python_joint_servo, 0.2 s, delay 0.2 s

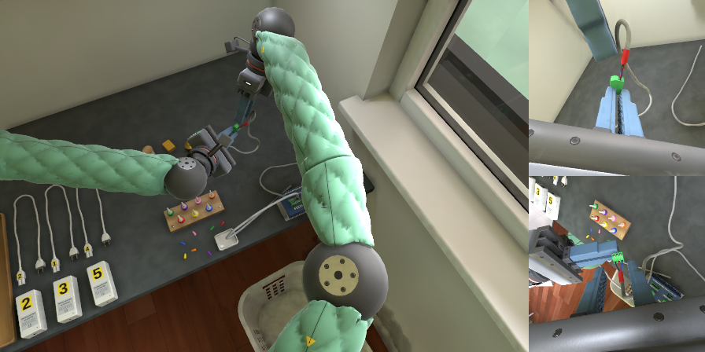R joints 107 16 -107 49 -44 104 -47, 954 -75 1071, -41 25 -88, 89 -8 -44, 29. L joints 105 25 -107 103 -148 65 47, 924 -49 1022, 90 -11 -41, -38 -65 -66, 6. Torso joints 548. Camera 469 -287 1722, 45 15 -88, 29 -96 -2
right.servo_j([1.861, 0.278, -1.859, 0.861, -0.776, 1.813, -0.827])
right.gripper.move(0.029)
left.servo_j([1.837, 0.430, -1.861, 1.798, -2.583, 1.140, 0.823])
left.gripper.move(0.006)
torso.move(0.548)

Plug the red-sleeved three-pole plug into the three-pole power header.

right.servo_j([1.850, 0.314, -1.853, 0.944, -0.785, 1.741, -0.792])
right.gripper.move(0.024)
left.gripper.move(0.000)
